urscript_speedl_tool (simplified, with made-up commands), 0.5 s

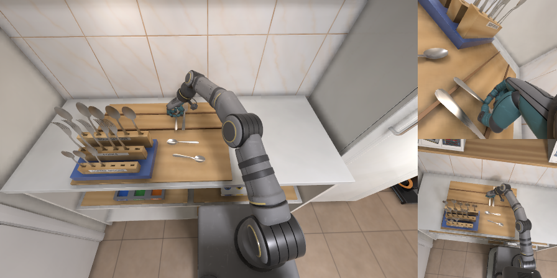R -154 562 554, 2 100 6, -100 2 -4, 0, tips 15 31 90, 16 45 92, 5 36 56. Base. Head -2 53. Camera 594, 0 80 60, 100 0 0

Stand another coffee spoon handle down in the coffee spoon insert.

speedl(in_tool([0.047, 0.031, -0.066, -0.32, -0.57, -0.18]), a=5)
rq_move(254)
set_thumb([0.000, 0.000, 0.000])
set_index([0.000, 0.000, 0.000])
set_middle([0.000, 0.002, -0.002])
set_base([0.000, 0.000, 0.000])
set_head([0.00, 0.00])
